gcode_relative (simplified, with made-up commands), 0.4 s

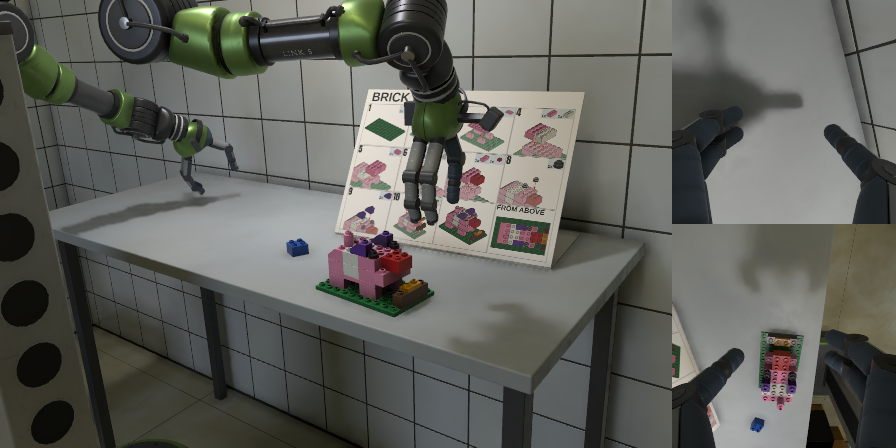R 261 -531 903, -2 -1 -100, -100 -10 2, 80, tips 0 -49 145, 12 48 147, -12 48 147. L 516 221 802, 50 0 -87, 75 -50 43, 80, tips 0 49 145, 12 -47 146, -12 -48 147. Base. Camera -439 -920 1138, 74 60 -31, 61 -79 -6

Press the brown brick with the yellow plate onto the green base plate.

M2
